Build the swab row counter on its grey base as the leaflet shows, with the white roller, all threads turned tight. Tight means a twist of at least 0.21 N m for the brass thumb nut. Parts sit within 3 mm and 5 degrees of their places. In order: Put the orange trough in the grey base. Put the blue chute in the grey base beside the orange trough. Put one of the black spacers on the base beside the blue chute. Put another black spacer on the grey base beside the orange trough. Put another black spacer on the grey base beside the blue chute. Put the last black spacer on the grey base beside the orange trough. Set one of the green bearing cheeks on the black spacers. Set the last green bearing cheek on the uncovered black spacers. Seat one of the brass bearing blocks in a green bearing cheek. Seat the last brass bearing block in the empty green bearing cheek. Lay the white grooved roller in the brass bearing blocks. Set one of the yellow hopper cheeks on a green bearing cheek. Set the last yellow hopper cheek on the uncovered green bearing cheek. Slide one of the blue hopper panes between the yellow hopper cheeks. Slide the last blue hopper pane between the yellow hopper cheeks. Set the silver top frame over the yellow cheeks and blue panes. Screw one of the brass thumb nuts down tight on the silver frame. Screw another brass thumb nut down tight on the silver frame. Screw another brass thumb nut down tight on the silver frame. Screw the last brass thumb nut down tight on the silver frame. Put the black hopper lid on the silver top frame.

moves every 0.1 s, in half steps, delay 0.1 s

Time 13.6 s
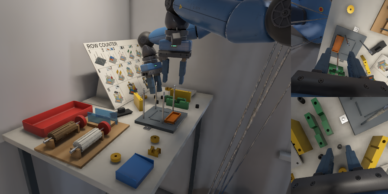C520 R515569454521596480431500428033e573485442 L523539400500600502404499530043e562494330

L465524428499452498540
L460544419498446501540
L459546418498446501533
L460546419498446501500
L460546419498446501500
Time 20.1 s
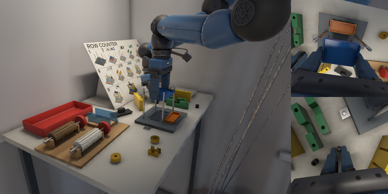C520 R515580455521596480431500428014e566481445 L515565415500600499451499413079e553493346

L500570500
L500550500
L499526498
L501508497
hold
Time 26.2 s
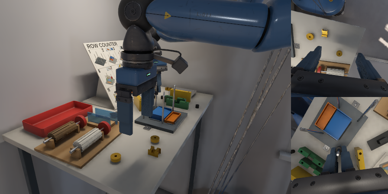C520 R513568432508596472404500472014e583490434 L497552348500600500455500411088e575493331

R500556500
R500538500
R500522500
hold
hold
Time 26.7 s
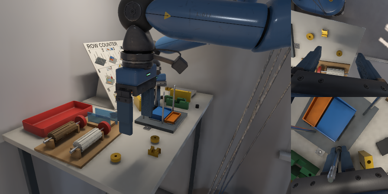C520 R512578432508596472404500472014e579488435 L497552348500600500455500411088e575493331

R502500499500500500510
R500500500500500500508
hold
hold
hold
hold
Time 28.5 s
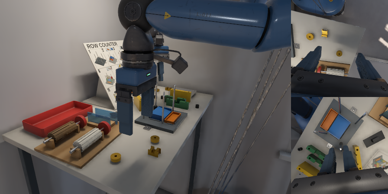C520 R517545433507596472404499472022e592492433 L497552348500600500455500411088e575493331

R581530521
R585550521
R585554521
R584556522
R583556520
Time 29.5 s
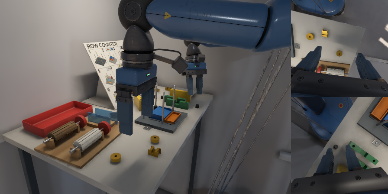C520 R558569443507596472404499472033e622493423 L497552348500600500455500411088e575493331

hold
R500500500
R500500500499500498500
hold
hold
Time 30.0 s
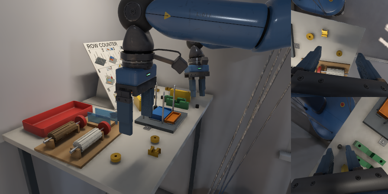C520 R559569443508596472404500472033e622493423 L497552348500600500455500411088e575493331

R500514500
R501530502
R499540503
R498542501
R500534500
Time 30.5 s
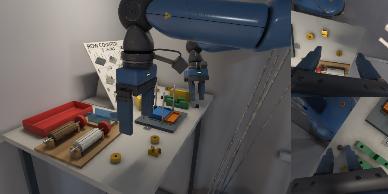C520 R559577444508595471404500472033e620494424 L497552348500600500455500411088e575493331

R502522499
R500510500
R500502500
hold
R500500500502500499474
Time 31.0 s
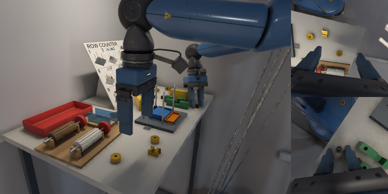C520 R559580444508596472404500472033e619494425 L497552348500600500455500411088e575493331

hold
hold
hold
hold
hold
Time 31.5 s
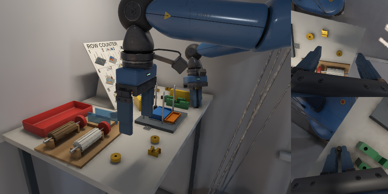C520 R559581444508596472404500472013e619494425 L497552348500600500455500411088e575493331

hold
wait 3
R495480496500504500500
R488458490500510500500
R469442476498524501500
R448430462498540501500
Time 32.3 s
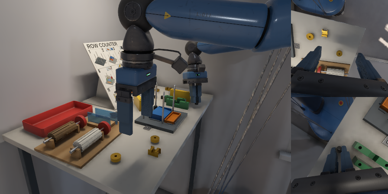C520 R555572441505596471402500482013e621494424 L497552348500600500455500411088e575493331

R440424455500548500500
R436424452498550501500
R437424454498550501500
R438424456498548501500
R442430458498544501500
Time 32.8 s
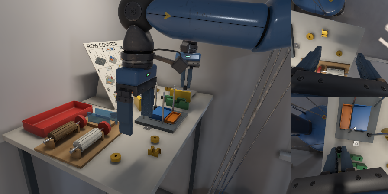C520 R537549427490596473405500532013e621494427 L497552348500600500455500411088e575493331

R449444463497540499500
R466478475497528499500
R485512488500514500500
R494516497
hold
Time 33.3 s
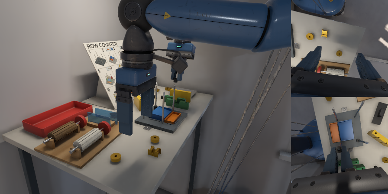C520 R530547423486596475412500548013e618494428 L497552348500600500455500411088e575493331

hold
R501508502
R500516500
R500524500
R500532500
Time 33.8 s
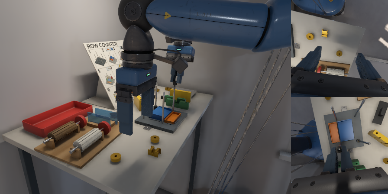C520 R530551423486596475412500548013e618494428 L497552348500600500455500411088e575493331

R500550500
R500566500
R500576500
R500576500
R500568500
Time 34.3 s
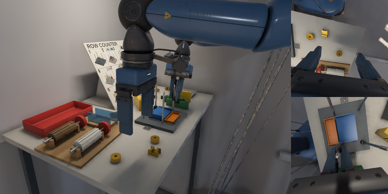C520 R530568423487596475412500548013e615494428 L497552348500600500455500411088e575493331

R500556500
R500536500
R502520499
R502510499
hold
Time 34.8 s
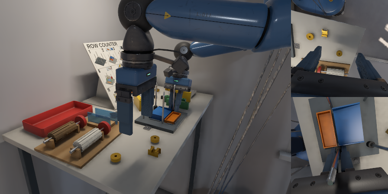C520 R530578423486596475412500548013e613494429 L497552348500600500455500411088e575493331

hold
R501500502500500500510
R501500502500500500509
hold
hold
hold
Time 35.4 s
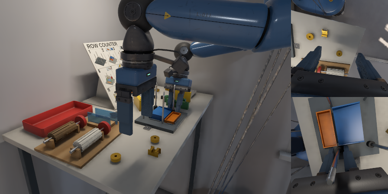C520 R530578423486596475412500548022e613494429 L497552348500600500455500411088e575493331

hold
R499490498
R500470500
R502446499
R502424499
R500408500
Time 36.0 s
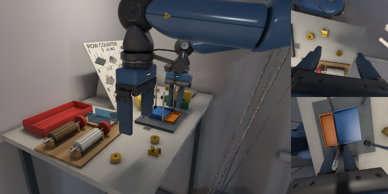C520 R530566423486596475412500548022e616494428 L497552348500600500455500411088e575493331

R500404500
R494412514499492498511
R486428539499476498500
R478458561500462500500
R473496577500452500500
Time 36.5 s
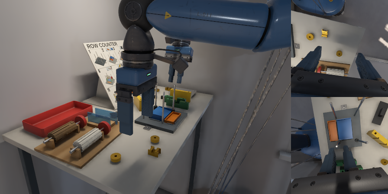C520 R529546428489596473407500537033e611494429 L497552348500600500455500411088e575493331

R471522587499446498500
R470530590500446500500
R470532590502446499500
R472532589502446499500
R472530589503446501500
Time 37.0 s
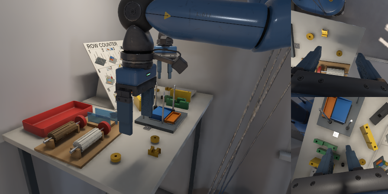C520 R521553452504595470401500487033e589491439 L497552348500600500455500411088e575493331

R473530586503448501500
R477526573501456502500
R482518552501468502500
R489510531503482501500
R497502511
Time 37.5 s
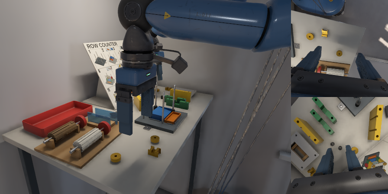C520 R514560472515595474414499449033e573484450 L497552348500600500455500411088e575493331

hold
R502498499500500500500
hold
hold
hold
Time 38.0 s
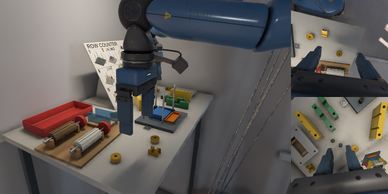C520 R514560472515596475415500448033e573483450 L497552348500600500455500411088e575493331

L500502500
R500510500e500512500 L500510500e500512500
R500526500e500528500 L500524500e500528500
R500536500e500540500 L500536500e500540500
R500536500e500540500 L500538500e500540500
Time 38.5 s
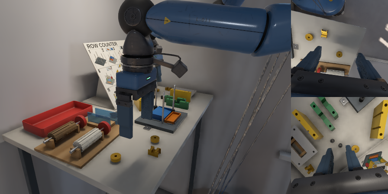C520 R514565472515596475415500448033e573489450 L497558348500600500455500411088e575498331

R500528500e500530500 L500528500e500530500
R500514500e500514500 L500512500e500514500
hold
hold
hold
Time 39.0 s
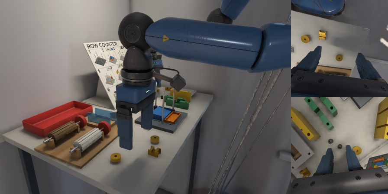C520 R514569472515596475415500448033e573493450 L497561348500600500455500411088e575502331

hold
R500514500
R500530500
R498540501
R500544500
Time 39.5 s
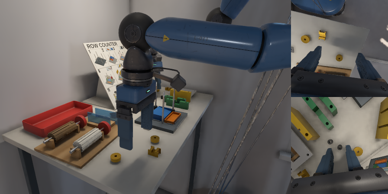C520 R514575472515596475415500448033e571491451 L497561348500600500455500411088e575502331

R500536500
R500522500
R500510500
hold
hold
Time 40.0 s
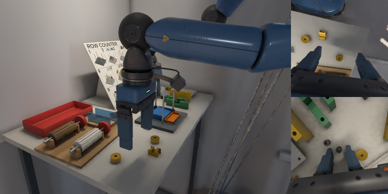C520 R514580472515596475415500448033e568489452 L497561348500600500455500411088e575502331

R502500499500500500473
hold
hold
hold
hold
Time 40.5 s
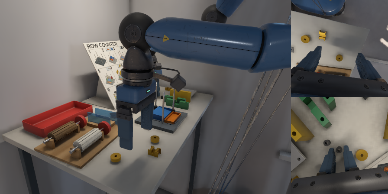C520 R514581472515596475415500448014e569490452 L497561348500600500455500411088e575502331

hold
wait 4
R498482496500498500500
R496466484500496500500
R491460457502490499500
R487456432500484500500
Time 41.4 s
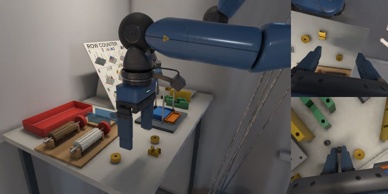C520 R513575468516596476417500445013e572492448 L497561348500600500455500411088e575502331

R483454421500482500500
R481454417499482498500
R480454415499480498500
R480454415497480499500
R481456417498480501500
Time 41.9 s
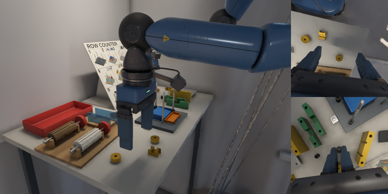C520 R508562445520596480428500430013e573495438 L497561348500600500455500411088e575502331

R481454417498480501500
R483454416499482498500
R481454417499482498500
R480454418500480500500
R481454420498480501500
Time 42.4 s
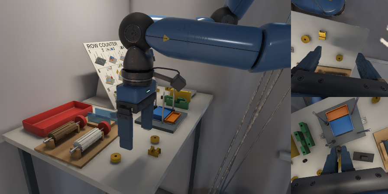C520 R503549422524596484443501418013e569493430 L497561348500600500455500411088e575502331

R485464429498484501500
R485476442500486500500
R492502463
R497520486
R499516498498498501500
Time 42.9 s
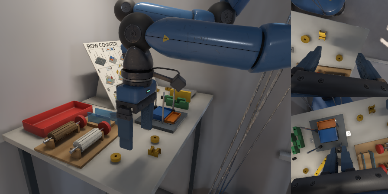C520 R500545409526596486451501413013e564490424 L497561348500600500455500411088e575502331

hold
R501500502500500500500
hold
R502502499
R500508500
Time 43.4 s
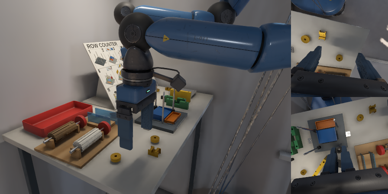C520 R500547409525596486452500412013e564490425 L497561348500600500455500411088e575502331

R500516500
R500522500
R500530500
R500550500
R500568500
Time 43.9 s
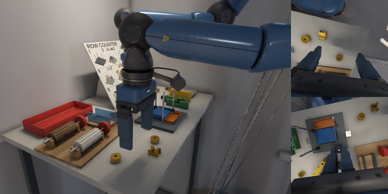C520 R500555409526596486452500412013e564490424 L497561348500600500455500411088e575502331

R500576500
R500576500
R500568500
R500556500
R500538500
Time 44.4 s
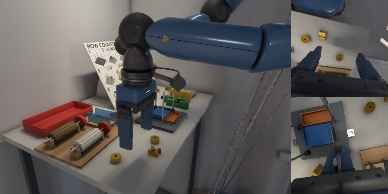C520 R500575409526596486452500412013e557486424 L497561348500600500455500411088e575502331

R500522500
hold
hold
hold
R500500500500500500510
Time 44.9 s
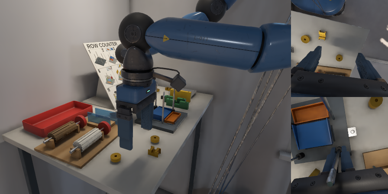C520 R500578409525596486452500412013e555484424 L497561348500600500455500411088e575502331

R500500500500500500509
hold
hold
hold
hold
hold
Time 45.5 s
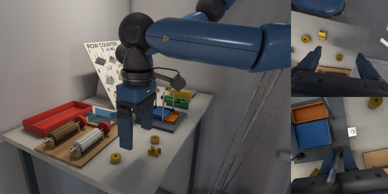C520 R500578409525596486452500412022e555484424 L497561348500600500455500411088e575502331

hold
R500490500
R500470500
R500442500
R502418499
R502404499
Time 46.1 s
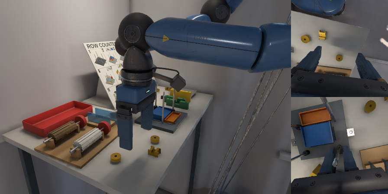C520 R499566409525596486452500412022e562489424 L497561348500600500455500411088e575502331

R502400499
R500412518499492498511
R503434548501478497500 L500500500
R503468575501468497500
R503508591499460498500
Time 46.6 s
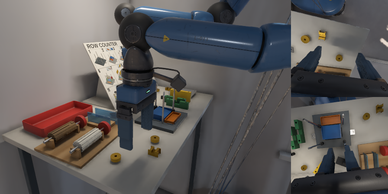C520 R500546421527596491469500405033e564490427 L497561348500600500455500411088e575502331

R508534597499456498500
R513540597502456499500
R521540595503456501500
R532540592501454502500
R544542588500454500500
